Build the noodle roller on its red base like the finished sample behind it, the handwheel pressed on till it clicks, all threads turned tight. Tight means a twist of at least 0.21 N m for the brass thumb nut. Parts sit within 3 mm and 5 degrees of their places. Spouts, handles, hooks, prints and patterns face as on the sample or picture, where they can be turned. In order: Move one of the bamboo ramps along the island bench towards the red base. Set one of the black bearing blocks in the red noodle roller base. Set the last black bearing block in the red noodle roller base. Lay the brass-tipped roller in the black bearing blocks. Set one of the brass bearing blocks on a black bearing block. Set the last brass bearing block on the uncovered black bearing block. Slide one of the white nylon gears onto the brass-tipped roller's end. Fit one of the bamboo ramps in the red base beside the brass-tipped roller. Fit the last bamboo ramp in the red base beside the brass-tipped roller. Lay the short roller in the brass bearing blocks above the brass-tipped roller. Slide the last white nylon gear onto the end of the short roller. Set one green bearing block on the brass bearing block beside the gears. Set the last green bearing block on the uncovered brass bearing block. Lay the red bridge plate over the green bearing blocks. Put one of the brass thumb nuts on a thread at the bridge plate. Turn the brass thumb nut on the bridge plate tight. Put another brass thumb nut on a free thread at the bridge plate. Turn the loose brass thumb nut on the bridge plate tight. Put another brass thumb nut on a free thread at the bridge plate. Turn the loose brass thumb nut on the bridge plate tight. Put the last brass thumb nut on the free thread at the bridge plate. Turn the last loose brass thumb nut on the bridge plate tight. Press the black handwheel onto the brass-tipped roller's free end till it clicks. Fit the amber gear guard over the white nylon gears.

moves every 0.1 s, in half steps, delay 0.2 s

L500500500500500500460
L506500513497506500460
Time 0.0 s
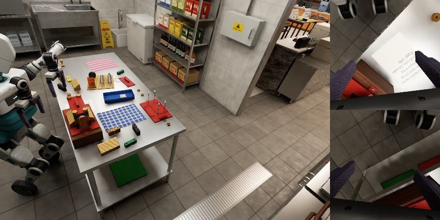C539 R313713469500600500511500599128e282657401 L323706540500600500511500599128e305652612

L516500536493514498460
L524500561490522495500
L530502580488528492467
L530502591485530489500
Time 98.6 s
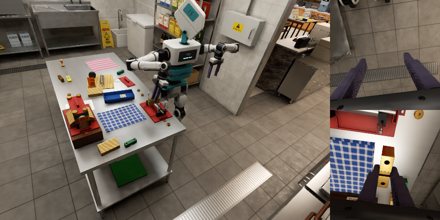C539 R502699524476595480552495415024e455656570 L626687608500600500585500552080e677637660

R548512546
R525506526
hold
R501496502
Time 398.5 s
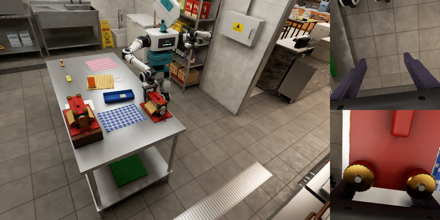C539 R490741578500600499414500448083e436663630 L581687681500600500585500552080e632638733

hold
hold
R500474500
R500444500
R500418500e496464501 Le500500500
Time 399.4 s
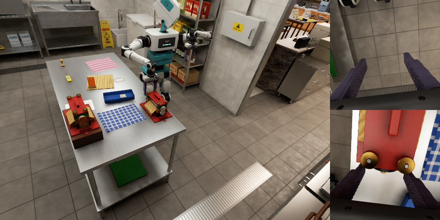C539 R490722578501600499414500448083e435656630 L581687681500600500585500552080e632638733

R422458526497506500500
R407482531497506500500
R403496532499504498500
R402500533499504498500
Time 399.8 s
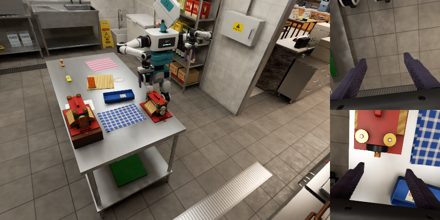C539 R474708584501600496413499451089e420652638 L581687681500600500585500552080e632638733

R403500535499506498500
R403500535499506498500
R403502532499506498500
R403502532497506500500
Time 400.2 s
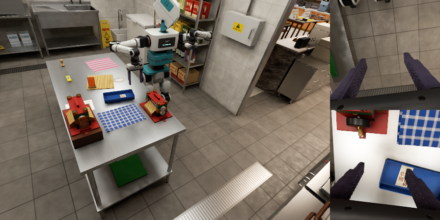C539 R455708590503600495411500454089e407655648 L581687681500600500585500552080e632638733

R402502533497506500500
R402502533497506500500
R402504533499506498500e469522567
R402504533499506498500
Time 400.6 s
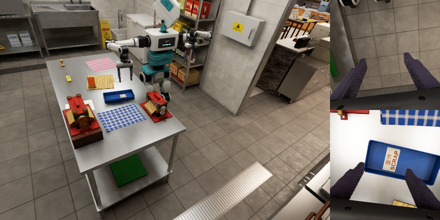C539 R431708598504600491409500459089e392659668 L581687681500600500585500552080e632638733

R402504533497506500500
R402504533498506501500
R403504532497506500500
R403504532497506500500e490518552
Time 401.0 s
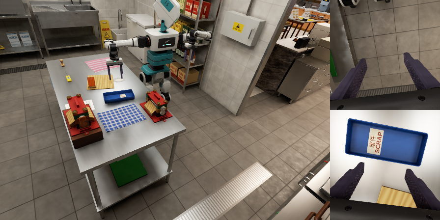C539 R411709605504599490407500463089e388663679 L581687681500600500585500552080e632638733

R402506533497506500500e493518546
R402508533497506500500e494512542
R402506533497506500500e496508538
R403506532497506500500e497502530
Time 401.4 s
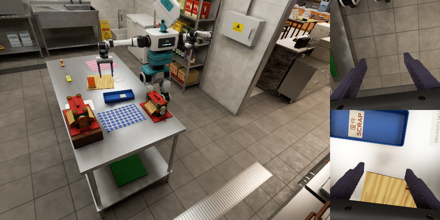C539 R387710613505599487405500467089e385667693 L581687681500600500585500552080e632638733

R403508532497506500500e498504525
R402508533496506501500e499504520
R405506531497506503500e499498511
R422506526498506501500
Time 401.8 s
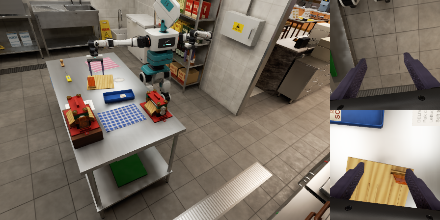C539 R365712620505599484404501471089e384668699 L581687681500600500585500552080e632638733

R444506518498504501500
R468502509
hold
hold
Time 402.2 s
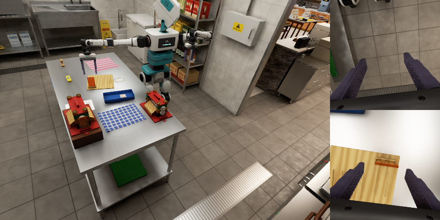C539 R352713625505598483403500474089e384667700 L581687681500600500585500552080e632638733

hold
hold
hold
R502520496500504500500
R502540490500506500500
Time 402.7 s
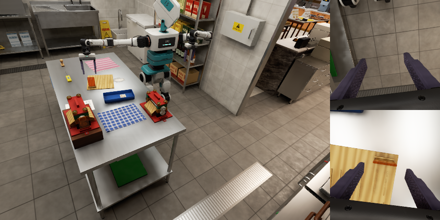C539 R352713625504598483403500474089e384666700 L581687681500600500585500552080e632638733

R502548487
R502550490500502500500e503518500
R502542493e502518496
R502530496
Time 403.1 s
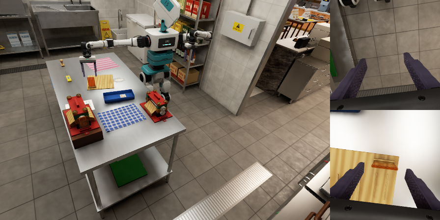C539 R352721623504598483403500477089e384669699 L581687681500600500585500552080e632638733

R500516497
hold
hold
R502498499500500500467
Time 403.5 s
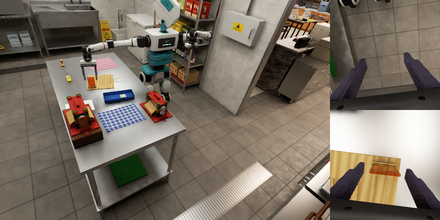C539 R353727622504598483403500477089e385671699 L581687681500600500585500552080e632638733

hold
R500500500
hold
hold
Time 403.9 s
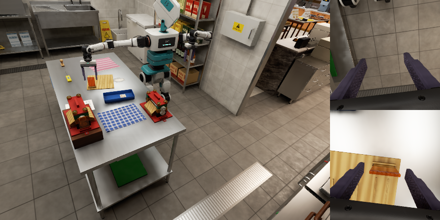C539 R353727622504598483403500477089e385671699 L581687681500600500585500552080e632638733

hold
hold
hold
R503472500500500500496
R512446495
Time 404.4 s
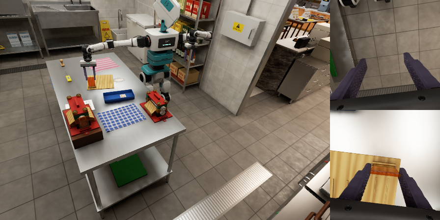C539 R353727622504598483403500477059e385671699 L581687681500600500585500552080e632638733

R544440483502498499500
R573444471503496500500e501492486
R587448466504494502500e501494477
R589450465504494502500e502482475
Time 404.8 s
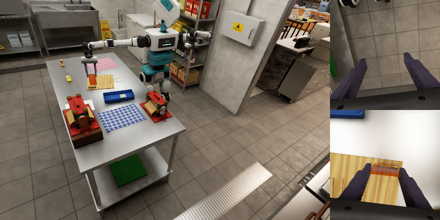C539 R362715618504599483403499476059e384667697 L581687682500600500585500552080e632638733

R589452465503494500500e500468470
R592456465503494500500e502466466
R594458465503494500500e506474458
R593458463503494500500e509480450
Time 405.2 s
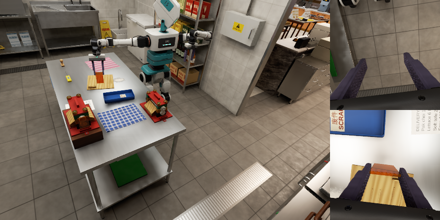C539 R379705612503599486404499472059e384663693 L581687682500600500585500552080e632638733

R593462463500494500500e513488446
R595464459497494500500
R596466458492494497500
R596468458488494495500
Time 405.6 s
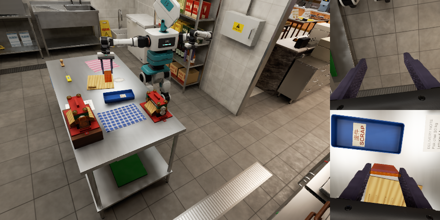C539 R402695602502599486405498467059e388658679 L581687681500600500585500552080e632638733

R598470459486492493500
R599474458490492495500
R599476458496494498500
R599480461503494500500
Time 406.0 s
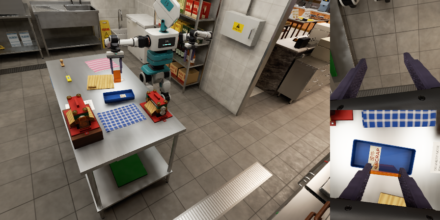C539 R424689593507597478407498463059e392657669 L581687682500600500585500552080e632638733

R597484462506494500500
R597484462507494502500
R597488462507494505500e573480425
R600490462508494506500
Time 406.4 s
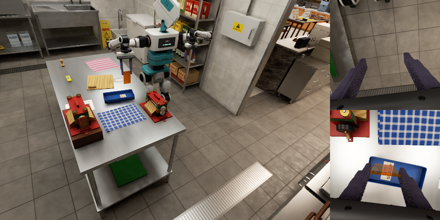C539 R446685585507598483409499458059e404655651 L581687681500600500585500552080e632638733

R599490464509494508500
R599498464511494506500
R597500462509494508500e602464450
R597500462508494509500e609458460
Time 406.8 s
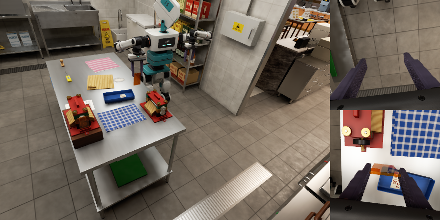C539 R468683577502600491411498454059e425649635 L581687681500600500585500552080e632638733

R599496461505494506500e618466468
R595498462504494505500
R580500467503494503500
R560500474501496502500
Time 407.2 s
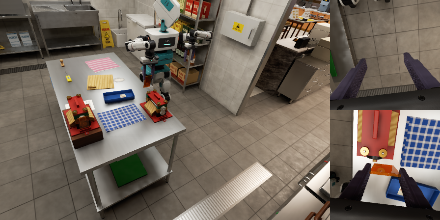C539 R490683568497600498413496450059e452642628 L581687681500600500585500552080e632638733

R531500486498498501500
R509500495
hold
hold
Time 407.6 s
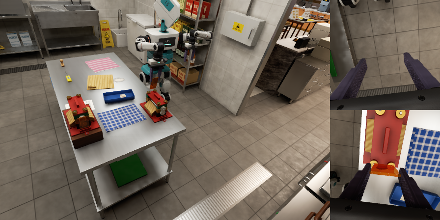C539 R498683565495600498414495449059e465639628 L581687681500600500585500552080e632638733

hold
B507500500
B520500500
B535500501
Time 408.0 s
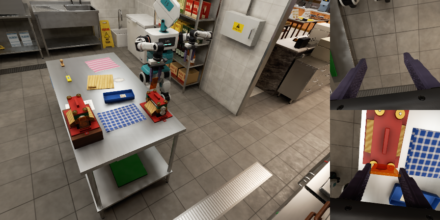C539 R498683565496600498414495449059e465640627 L581687681500600500585500552080e633638733

B547500501
B555500501
B558500501
B558500501
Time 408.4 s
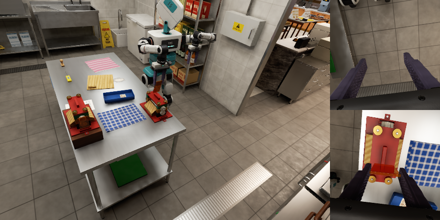C539 R507683551496600498415496448059e472640616 L590687667500600500585500552080e640638722

B555500500
B548500500
B537500501
B524500501
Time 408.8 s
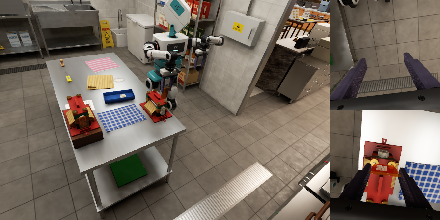C539 R520683529496600498415495448059e486640594 L603687645500600500585500552080e653638700

B510500500
hold
hold
hold
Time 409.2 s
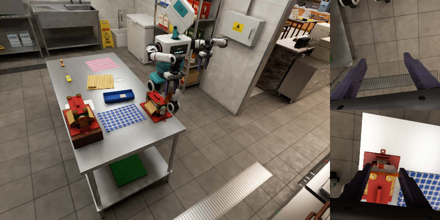C539 R525683521496600498415495448059e492639584 L608687638499600500585500552080e659638690

hold
hold
hold
R497524503
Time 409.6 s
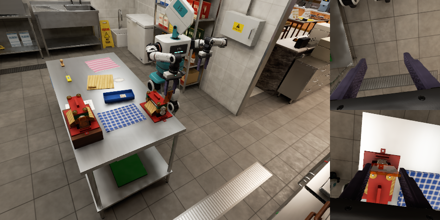C539 R525683521496600498415496448059e492640584 L608687638500600500585500552080e659638691

R495552504501502502500
R495578504
R498592504501502502500
R498598501
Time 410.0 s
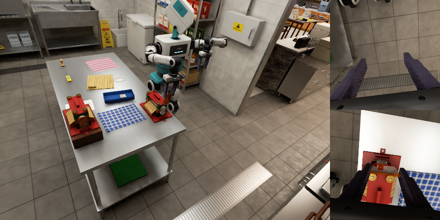C539 R524694522495600499414495449059e487645583 L608687638500600500585500552080e659638691

R500594500
R500578500
R500556500
R500528500
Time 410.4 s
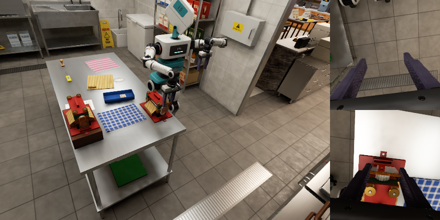C539 R524714522494600499414495449059e483655582 L608687638500600500585500552080e659638691

R500508500
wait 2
R498502501
R497506503
R497508505
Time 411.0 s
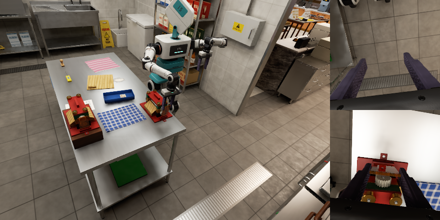C539 R524718522495600499414495449059e482657582 L608687638500600500585500553080e659638690

R497508505501500502500
R497510505
R497510505
R497508503
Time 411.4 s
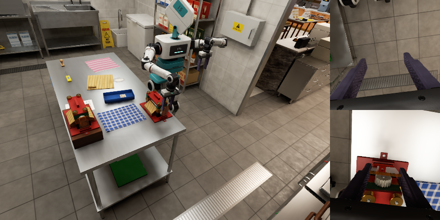C539 R523719523494600499414494449059e480658582 L608687638500600500585500552080e659638690

R498506501
R500506500
R500506500
R500508500
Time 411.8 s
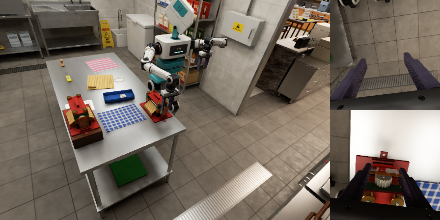C539 R523721524494600499414494449059e480659582 L608687638500600500585500552080e659638690

R500508500
R500512500
R500500500
hold
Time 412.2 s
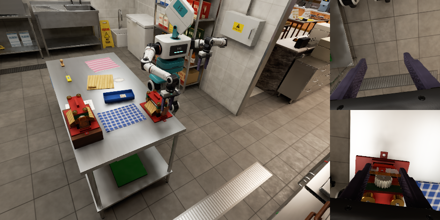C539 R523722524494600499414495449059e480659582 L608687638500600500585500552080e659638690

hold
hold
hold
hold
R501500502
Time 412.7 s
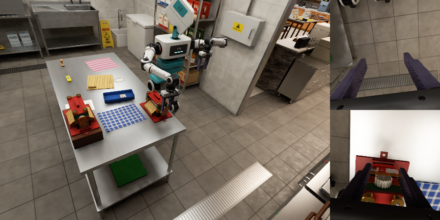C539 R523722524494600499414495449059e479659582 L608687638500600500585500553080e659638690

R504502499
R506502498
R507502496
R503504497499502498500
R500502503495502494500
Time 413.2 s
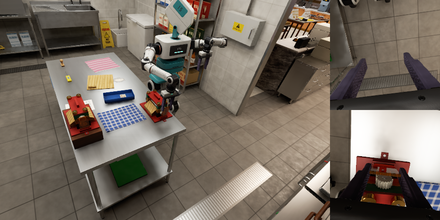C539 R524722524494600500414494449059e481659582 L608687638500600500585500552080e659638690

R498502504491500492500
R497502505492500491500
R497502505493500492500
R497502505493500492500
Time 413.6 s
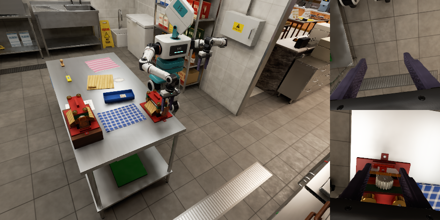C539 R523722525498600495414496450059e474660583 L607687638500600500585500552080e659638690

R497502505493500492500
R497504505493500492500
R497504505493500492500
R495504504495500494500
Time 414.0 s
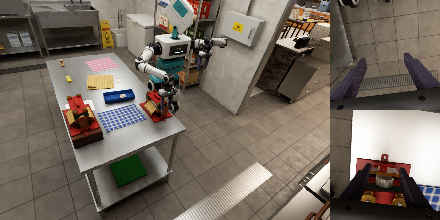C539 R522723526503599489413497450059e466661585 L608687638500600500585500552080e659638690

R495504504495500494500
R494506505495502494500
R495506504
R497508503500500497500
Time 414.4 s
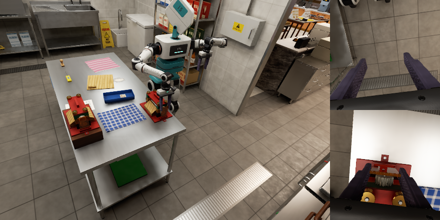C539 R521724527507598484413499451059e460662587 L608687638500600500585500553080e659638691

R498510501
R498510501
hold
hold
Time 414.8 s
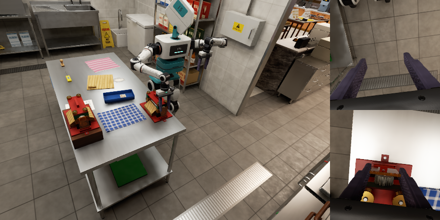C539 R521726527509598484413500450059e459663588 L608687638500600500585500553080e659638691

R500502500500500500490
R500500500500500500513
hold
hold
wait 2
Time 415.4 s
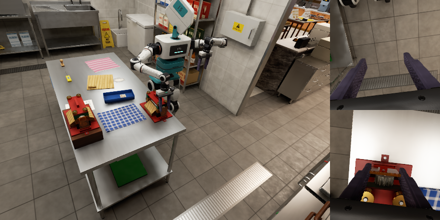C539 R521726527509598484413499450059e459663588 L608687638500600500585500552080e659638690

hold
hold
hold
hold
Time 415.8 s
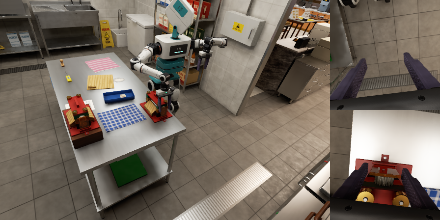C539 R521726527509598484413499450072e459663588 L608687638500600500585500552080e659638690

hold
R502500499
hold
hold
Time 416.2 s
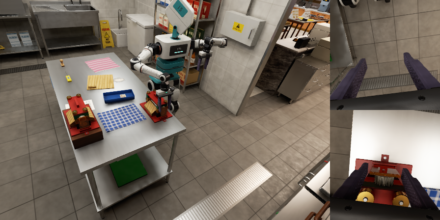C539 R521726527509598484413499450072e459663588 L608687638500600500585500552080e659638690

hold
R500482500
R500460500
R500438500
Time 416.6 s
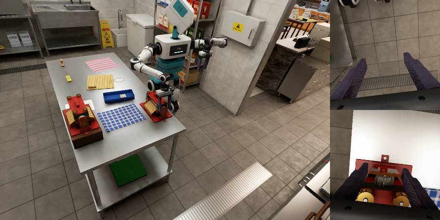C539 R521726527509598484413499450072e459662588 L608687638500600500585500552080e659638690

R503424503
R516420510
R534426521
R556444533
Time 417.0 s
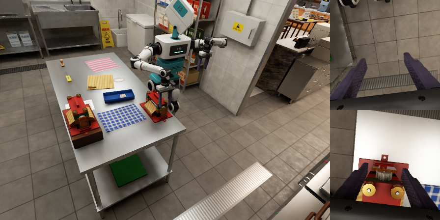C539 R522711527509598483413500451072e460657587 L608687638500600500585500552080e659638690

R567462540
R560474535
R545480527
R523490514
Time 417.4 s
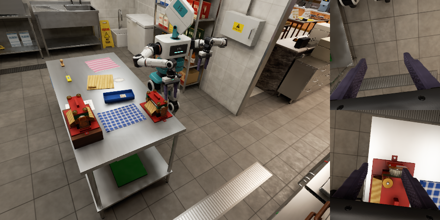C539 R532701534509598484413499451072e466654585 L608687638500600500585500553080e659638690

hold
hold
hold
hold
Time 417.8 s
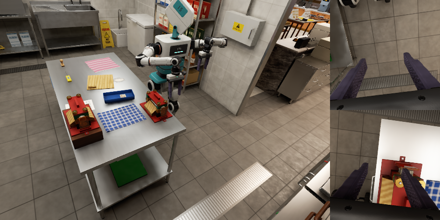C539 R538698537508598484413499450072e470653584 L608687638500600500585500552080e659638690

hold
hold
hold
hold
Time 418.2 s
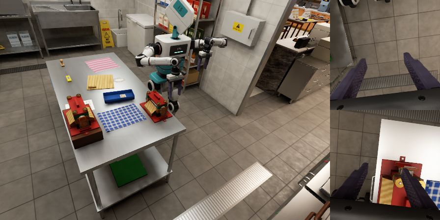C539 R538698537509598484413499450072e470653584 L608687638500600500585500552080e659638690

hold
hold
hold
hold
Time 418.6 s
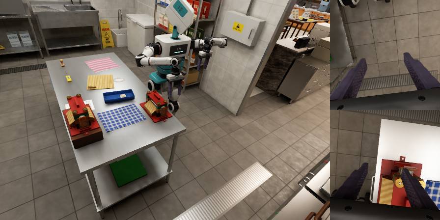C539 R538698537509598484413499450072e470653584 L608687638500600500585500552080e659638690

done
